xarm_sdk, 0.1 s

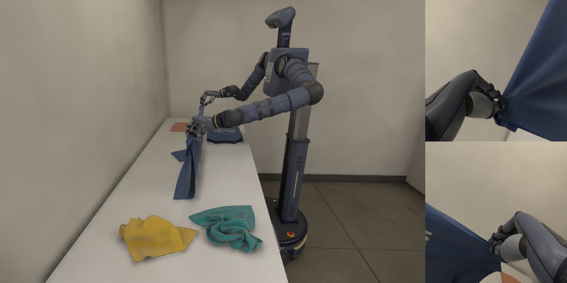R 517 -112 1118, 60 -5 -80, 80 -7 60, 0, tips 11 37 125, 21 51 126, 3 52 128, -12 47 122, -27 49 109. L 570 483 1116, 60 -5 -80, -60 63 -49, 0, tips 18 -39 125, 22 -54 127, 2 -50 126, -13 -47 122, -28 -49 110. Base. Camera 529 1455 1487, -5 -93 -38, -100 5 0
right.set_servo_cartesian([517.0, -112.0, 1117.5, 143.0, 0.1, 85.0])
right.set_gripper_position(0)
right.move_thumb(11.4, 36.9, 124.5)
right.move_index(21.4, 50.6, 125.7)
right.move_middle(3.0, 51.8, 127.6)
right.move_ring(-12.4, 47.0, 122.0)
right.move_little(-27.3, 49.2, 109.4)
left.set_servo_cartesian([570.3, 482.8, 1116.5, -148.3, 20.3, -123.9])
left.set_gripper_position(0)
left.move_thumb(17.9, -39.1, 125.1)
left.move_index(21.9, -54.3, 126.8)
left.move_middle(1.8, -50.4, 125.9)
left.move_ring(-12.6, -47.0, 121.6)
left.move_little(-27.9, -49.4, 109.6)
base.move(0.0, 0.0, 0.0)

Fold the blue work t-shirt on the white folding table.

right.set_servo_cartesian([512.1, -111.6, 1112.4, 143.0, 0.2, 85.0])
right.move_thumb(21.3, 83.2, 97.4)
right.move_index(18.5, 25.4, 112.6)
right.move_middle(5.7, 33.7, 117.2)
right.move_ring(-12.4, 47.4, 122.0)
right.move_little(-28.0, 49.5, 109.3)
left.set_servo_cartesian([564.3, 483.0, 1112.2, -148.7, 19.9, -124.5])
left.move_thumb(21.8, -85.4, 96.1)
left.move_index(17.8, -23.5, 111.0)
left.move_middle(5.4, -37.4, 118.0)
left.move_ring(-12.5, -47.5, 121.6)
